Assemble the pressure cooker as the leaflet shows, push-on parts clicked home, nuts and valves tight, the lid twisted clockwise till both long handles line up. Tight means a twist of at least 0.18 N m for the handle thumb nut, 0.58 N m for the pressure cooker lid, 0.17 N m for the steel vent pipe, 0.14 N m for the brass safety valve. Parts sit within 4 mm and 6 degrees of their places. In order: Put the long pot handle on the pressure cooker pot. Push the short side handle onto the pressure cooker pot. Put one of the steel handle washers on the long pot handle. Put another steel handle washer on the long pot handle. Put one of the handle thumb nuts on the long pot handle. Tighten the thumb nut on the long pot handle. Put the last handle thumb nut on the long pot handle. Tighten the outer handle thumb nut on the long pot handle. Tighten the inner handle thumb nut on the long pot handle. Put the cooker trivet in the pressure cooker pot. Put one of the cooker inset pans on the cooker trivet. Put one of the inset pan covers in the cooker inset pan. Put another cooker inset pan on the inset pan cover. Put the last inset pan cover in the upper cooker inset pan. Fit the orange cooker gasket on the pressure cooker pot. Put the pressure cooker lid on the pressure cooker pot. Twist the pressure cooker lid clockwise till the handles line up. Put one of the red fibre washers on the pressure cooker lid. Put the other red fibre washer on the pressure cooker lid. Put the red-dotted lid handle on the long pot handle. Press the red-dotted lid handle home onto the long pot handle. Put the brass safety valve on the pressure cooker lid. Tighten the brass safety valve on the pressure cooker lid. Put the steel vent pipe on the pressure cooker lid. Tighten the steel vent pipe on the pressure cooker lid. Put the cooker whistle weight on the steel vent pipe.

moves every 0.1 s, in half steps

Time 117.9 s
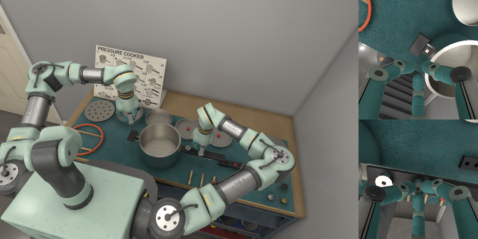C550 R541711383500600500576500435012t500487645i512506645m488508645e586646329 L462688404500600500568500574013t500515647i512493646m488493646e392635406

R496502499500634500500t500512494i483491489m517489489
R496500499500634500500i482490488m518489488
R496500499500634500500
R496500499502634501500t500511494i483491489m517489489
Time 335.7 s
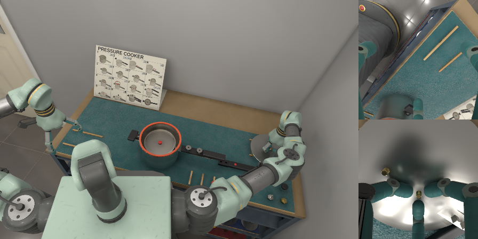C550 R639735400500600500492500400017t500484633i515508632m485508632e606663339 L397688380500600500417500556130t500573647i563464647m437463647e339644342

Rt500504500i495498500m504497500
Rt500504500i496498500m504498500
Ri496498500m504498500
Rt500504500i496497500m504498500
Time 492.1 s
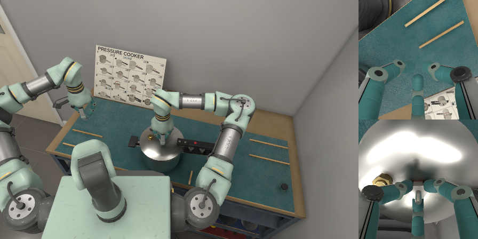C550 R498703391500600500585500447017t500483646i514509646m486508646e567639377 L414688410500600500404500529014t500515647i512493646m487492647e360643366

R501496498500642500500
R501496498500642500500
R501496498501642498500
R501496498501642498500
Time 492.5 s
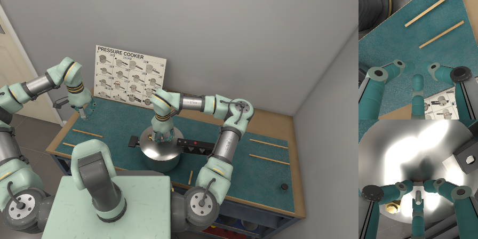C550 R498703391500600500514500401017t500484646i514509646m486508646e567645378 L414688410500600500404500529014t500515647i512493646m487492647e360643366

R501496498500642500500
R501496498502642501500e497546505
R502496497502642501500
R502496497500642500500
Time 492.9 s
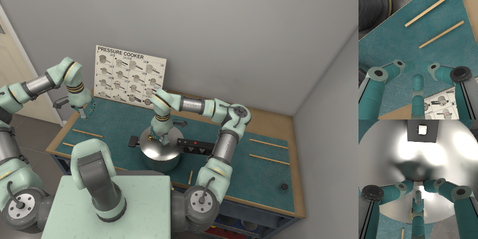C550 R498703391500600500433500426017t500484645i514509646m486508646e567653379 L414688410500600500404500529014t500515647i512493646m487492647e360643366

R501496498500642500500
R501496498500642500500
R501496498500640500500
R501496498500622500500
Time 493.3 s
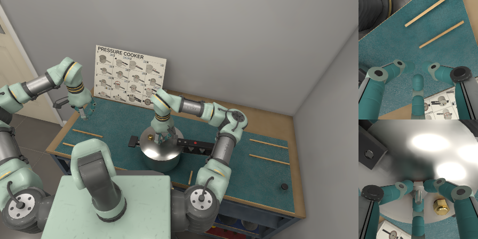C550 R498703391500600500400500504017t500484646i515509646m486508646e565660379 L414688410500600500404500529014t500515647i512493646m487492647e360643366

R501496498500596500500
R499496497500558500500
Rt500514493i481490489m519489488
R501496498500508500500t500513494i483491490m517490490
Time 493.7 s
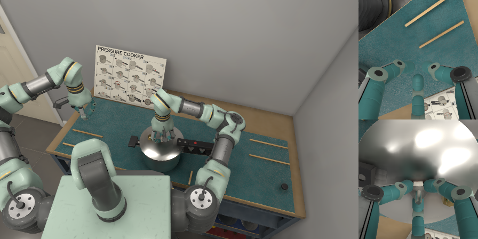C550 R498703391500600500407500537018t500483646i515509646m486508646e564663379 L414688410500600500404500529014t500515647i512493646m487492647e360643366

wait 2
Rt500511495i485493492m514492492
Rt500505498i493497497m506496497
Rt500499500i501500500m499500500
Rt500498500i501501500m499501500
Rt500497500i502501500m498501500
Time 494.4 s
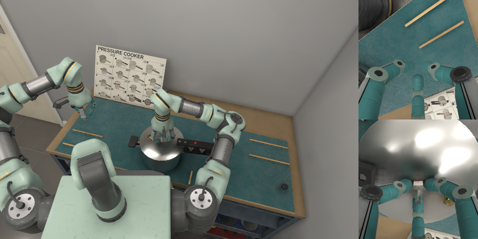C550 R498703391500600500407500538022t500481646i517510646m484509646e564663379 L414688410500600500404500529014t500515647i512493646m487492647e360643366

Rt500496500i503502500m497502500
hold
Rm497502500
Rt500498500i502501500m497502500
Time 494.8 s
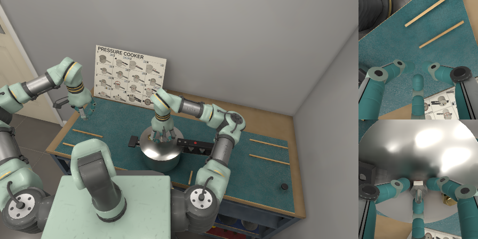C550 R498703391500600500407500538029t500477646i520511646m481511646e564663379 L414688410500600500404500529014t500515647i512493646m487492647e360643366

hold
R499498497500498500500
R499498497500480500500
R499498497500456500500
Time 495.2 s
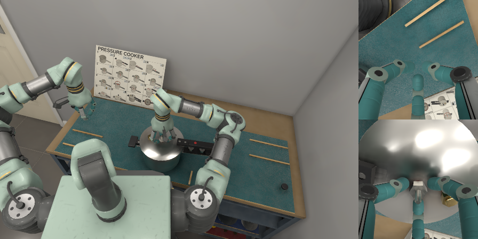C550 R498703391500600500405500532032t500476646i521512646m479512646e564663379 L414688410500600500404500529014t500515647i512493646m487492647e360643366

R502498497500420500500
R502496497500388500500
R502496497500368500500
R501496498500360500500
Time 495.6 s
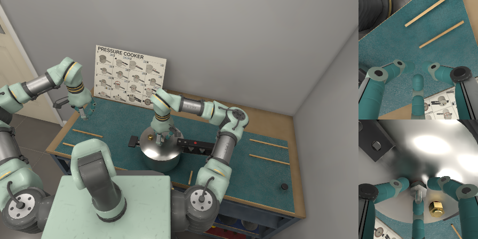C550 R498703391501600500406500465032t500476646i521512646m479512646e566657379 L414688410500600500404500529014t500515647i512493646m487492647e360643366

R501498498500360500500
R501498498500358500500
R499498497500358500500
R499498497500358500500e501470498
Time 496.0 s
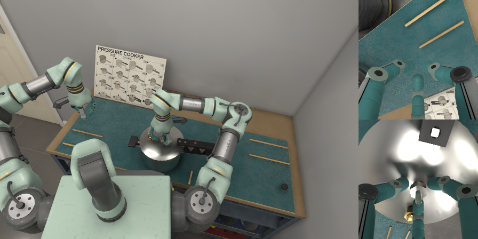C550 R498703391501600500466500406032t500476646i521512646m479512646e567650378 L414688410500600500404500529014t500515647i512493646m487492647e360643366

R499498497500358500500
R502498497500358500500
R501496498500358500500
R501496498500358500500
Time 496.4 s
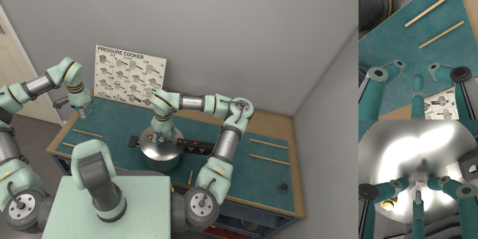C550 R498703391501600500551500414032t500476646i521512646m479512646e567644378 L414688410500600500404500529014t500515647i512493646m487492647e360643366

R501496498500358500500
R501498498500358500500
R501498498500358500500
R499498497500358500500
